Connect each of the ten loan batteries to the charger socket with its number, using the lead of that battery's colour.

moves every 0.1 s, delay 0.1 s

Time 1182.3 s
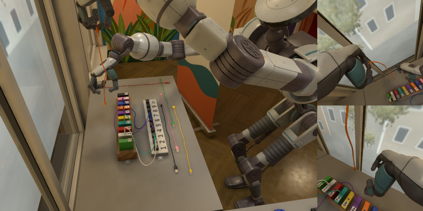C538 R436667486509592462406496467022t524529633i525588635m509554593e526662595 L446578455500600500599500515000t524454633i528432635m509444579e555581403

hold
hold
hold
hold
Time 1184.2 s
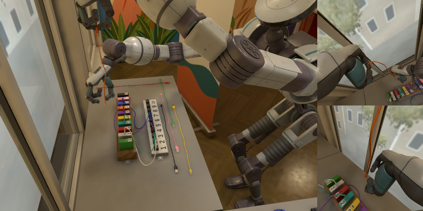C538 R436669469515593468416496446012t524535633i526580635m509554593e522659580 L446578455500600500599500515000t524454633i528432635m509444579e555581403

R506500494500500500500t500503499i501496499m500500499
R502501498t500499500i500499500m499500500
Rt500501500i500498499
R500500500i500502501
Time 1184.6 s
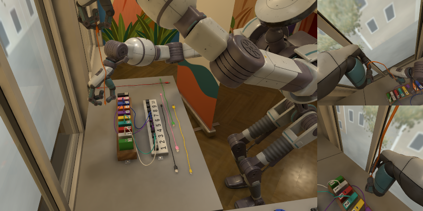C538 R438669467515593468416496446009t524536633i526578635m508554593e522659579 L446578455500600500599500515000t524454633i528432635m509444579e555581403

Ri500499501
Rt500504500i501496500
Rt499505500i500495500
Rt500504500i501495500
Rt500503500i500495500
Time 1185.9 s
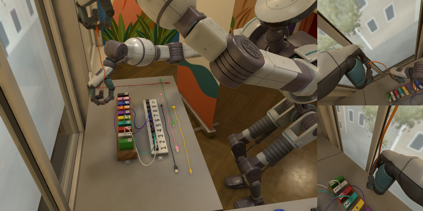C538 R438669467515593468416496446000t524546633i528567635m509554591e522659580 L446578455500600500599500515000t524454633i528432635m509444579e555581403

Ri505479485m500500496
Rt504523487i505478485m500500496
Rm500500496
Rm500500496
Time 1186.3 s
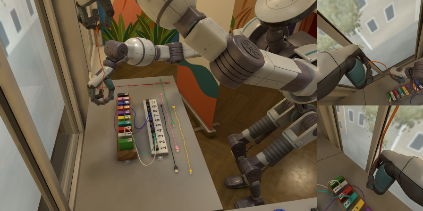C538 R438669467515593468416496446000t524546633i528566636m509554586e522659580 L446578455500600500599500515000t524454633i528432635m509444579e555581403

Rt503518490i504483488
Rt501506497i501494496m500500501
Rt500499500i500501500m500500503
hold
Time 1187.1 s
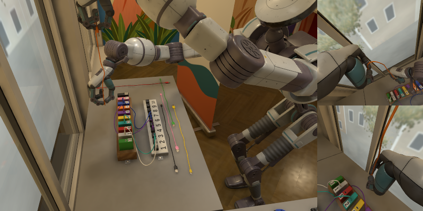C538 R438669467515593468416496446000t524543633i527569636m509554586e522659580 L446578455500600500599500515000t524454633i528432635m509444579e555581403

Rt500491500i499511499m500500503
Rt500494500i499508499m500500505
Rt500499500m500501504
Rm500501503
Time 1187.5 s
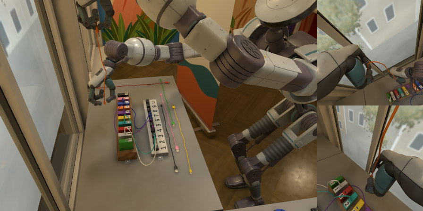C538 R438669467515593468416496446010t524536633i526579635m509554591e522659580 L446578455500600500599500515000t524454633i528432635m509444579e555581403

hold
hold
Rm500500501
R500497500
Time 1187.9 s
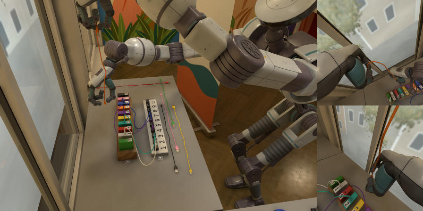C538 R438669467515593468416496446010t524537633i526580635m509555592e522659580 L446578455500600500599500515000t524454633i528432635m509444579e555581403

R500495500
R500495500
hold
hold
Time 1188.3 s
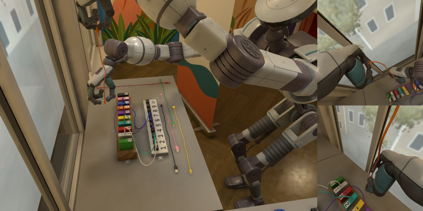C538 R438668467515593468416496446010t524537633i526580635m509555593e521659579 L446578455500600500599500515000t524454633i528432635m509444579e555581403

hold
Rt500503500i500497500
Rt500504500i500496500
Ri500496500
Rt500503500i500495500
Ri500495500
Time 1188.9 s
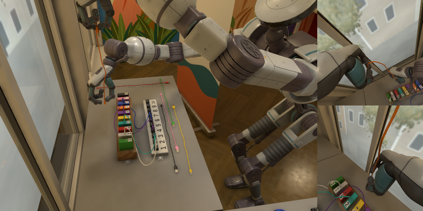C538 R438668467515593468416496446004t524541633i526576635m509555593e522659579 L446578455500600500599500515000t524454633i528432635m509444579e555581403

Rt500502500
Rt500503500i500495500
Rt500504500i500495500
Rt500504500
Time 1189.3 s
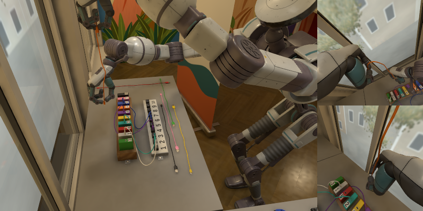C538 R438668467515593468416496446000t524543633i527570635m509555593e522659579 L446578455500600500599500515000t524454633i528432635m509444579e555581403

Rt500504500i500496500
Rt500499500i500499500
Rt502508496i502491495m500500498
Rt503518490i504483489m500499496
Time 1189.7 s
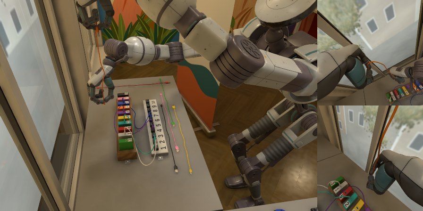C538 R438668467515593468416496446000t524545633i527567636m509555593e522659579 L446578455500600500599500515000t524454633i528432635m509444579e555581403

Rt504524486i505478485
Rm500500496
Ri505477484m500500496
Rt504524485m500500496
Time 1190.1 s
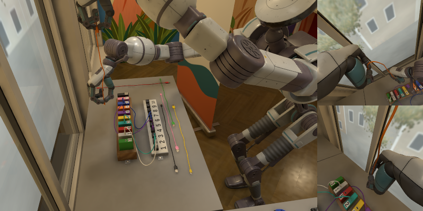C538 R438668467515593468416496446000t524546633i528566636m509554588e522659579 L446578455500600500599500515000t524454633i528432635m509444579e555581403

Rm500500496
hold
R502500504500502500500t504525485m500500496 L499508497502500500500
R506500512500506500500 L497523493504499501500e503515483
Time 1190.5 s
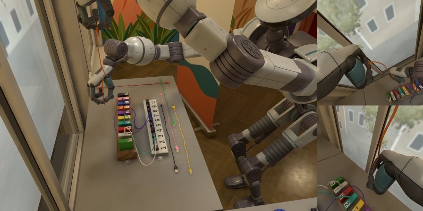C538 R438668467515593468416496447000t524546633i528566636m509554583e522659580 L446578455500600500599500515000t524454633i528432635m509444579e555582402

R509500520500510500500i505477483m500500497 L494539488506497502500e506524473
R511500524499512500500m500501498 L493547487508497503500
R512499527499514500500 L493552486509496503500
R513501529500515500500 L493553485508496503500
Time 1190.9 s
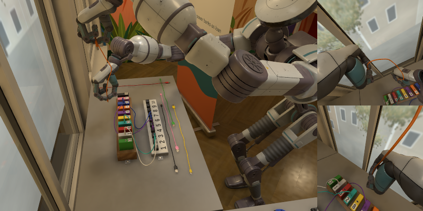C538 R442668476510593465408495460000t524546634i528566636m509555580e525662592 L444595451496599509598502519000t524454633i528432635m509444579e557595390

R513502530500515500500 L493553486508497503500e510539472
R514507530500514500500 L493553486508497504500e512536473
R514514530500514500500e507505515 L493554486508497503500e512536476
R514521530500514500500e516511528 L493554487508497503500e511537479
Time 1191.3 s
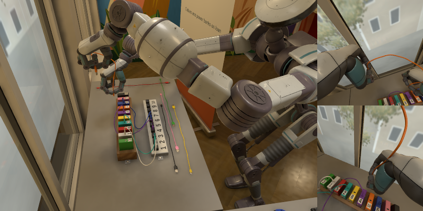C538 R447669489501593464402494481000t524546634i528566636m509555580e531666604 L441618445490597520597505525000t524454633i528432635m509444579e562610379

R513526528500512500500 L493553487508497503500e512534481
R510528524500509500500 L494550488508497503500
R507524517500506499500 L495542489506497502500
R505520511501504499500 L497534492505498502500
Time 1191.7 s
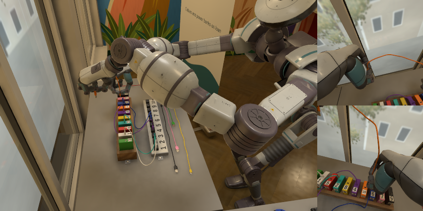C538 R452680500495593464400494498000t524546634i528566636m509555580e538672614 L438639440485594530595506529000t524454633i528432635m509444579e566624373

R503513507501503500500 L498521495
R502506503 L499510498502499500500
hold
L500500501500500500500
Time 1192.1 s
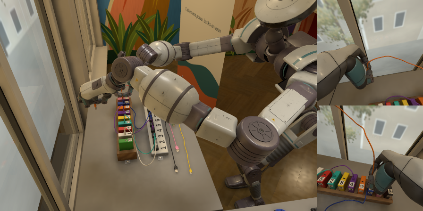C538 R453684502494593464400494501000t524546634i528566636m509555580e539674615 L437647439484593534595505531000t524454633i528432635m509444579e568628371

L500500500
hold
hold
R500499500503500500500
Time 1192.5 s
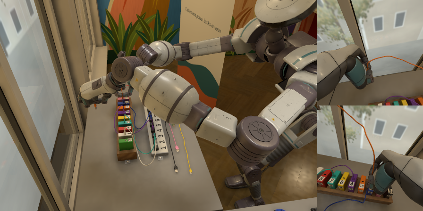C538 R453684502494593465400494501000t524546634i528566636m509555580e539674615 L437647439484593534595505531000t524454633i528432635m509444579e568628371

R500499500506500500500
R500499499507500501500
R500499499506500501500
hold
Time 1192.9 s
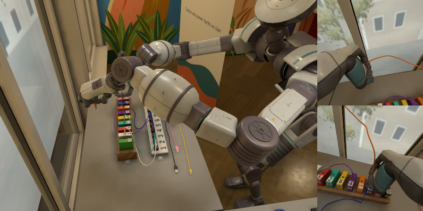C538 R453684503493596473400493501000t524546634i528566636m509555580e537672613 L437647439484593534595505531000t524454633i528432635m509444579e568628371

hold
hold
hold
R501501499
R501503495501500500500
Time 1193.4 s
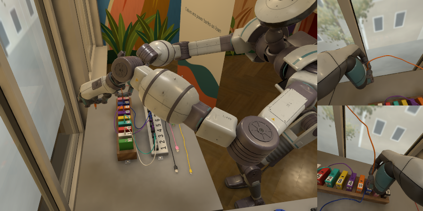C538 R453684503493596473400493501000t524546634i528566636m509555580e537671612 L437647439484593534595505531000t524454633i528432635m509444579e568628371

R502505490
R502506487
R502508487
R502509490
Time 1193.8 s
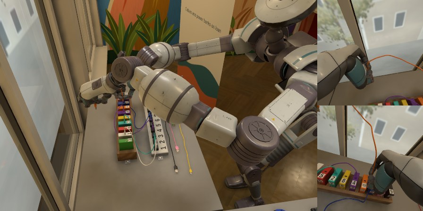C538 R454687498493596474400493500000t524546634i528566636m509555580e536673609 L437647439484593534595505531000t524454633i528432635m509444579e568628371

R501509494
R500509498
R500509499
R500509500
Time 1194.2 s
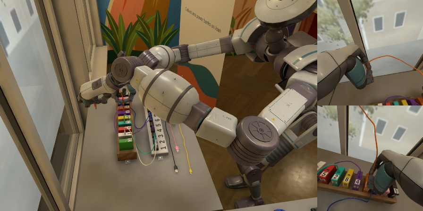C538 R454691496493596474400493500000t524546634i528566636m509555580e536675608 L437647439484593534595505531000t524454633i528432635m509444579e568628371

R500508500
R500508500
R500509500 Lt507476486i505521485
R500507500
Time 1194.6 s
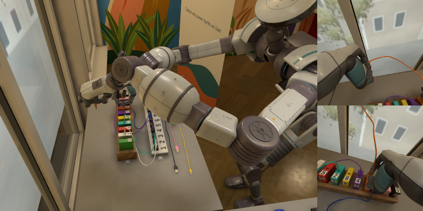C538 R454692496493596474400492500000t524546633i528567636m509555580e537676608 L437647439483593534595506531000t524454634i528432635m509444579e568628371

R499505500
R499503501
Rt505520488i504482487m500501499
Rt504517491i503485490m500501498
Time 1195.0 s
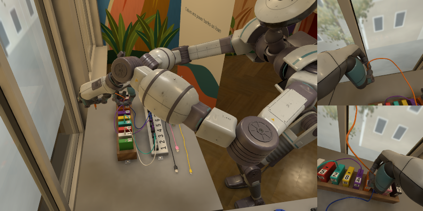C538 R454694496493596474400493500000t522551632i529561633m509555579e537677608 L437647439484593534595505531000t527454634i527432635m509444579e568628371

Rt504513494i502488493m500501497
hold
Rt505513493i502488492m500500499
Rt506516491i503485490m500500501
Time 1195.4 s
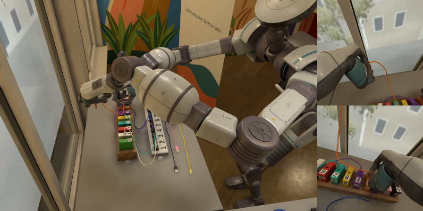C538 R454693496493596474400493500000t520552632i529561634m509556577e537677608 L437647439484593534595505531000t527454634i527432635m509444579e568628371

R500501500t507518490i503483488
R500502500t508521488i504481486
R500503500t509522487i505480485m500500501
R500504500 Lt503477486
